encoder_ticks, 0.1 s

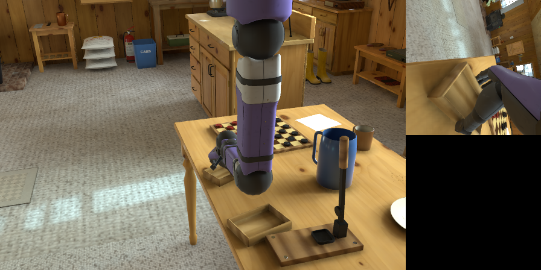R joints 15 -5 92 3 -43 -41, 451 -140 28, 11 -45 -89, 97 24 -1, 93, tips 15 -11 121, 21 101 120, 4 98 123, -12 95 120, -28 94 102. Torso joints 590. Base. Camera -797 491 835, 83 -36 -43, -41 -91 -3
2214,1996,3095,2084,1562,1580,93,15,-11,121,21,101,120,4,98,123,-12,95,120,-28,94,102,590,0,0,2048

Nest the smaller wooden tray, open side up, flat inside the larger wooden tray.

2213,1993,3115,2088,1546,1577,81,16,13,123,21,83,123,4,87,124,-12,95,120,-28,94,103,590,0,0,2048
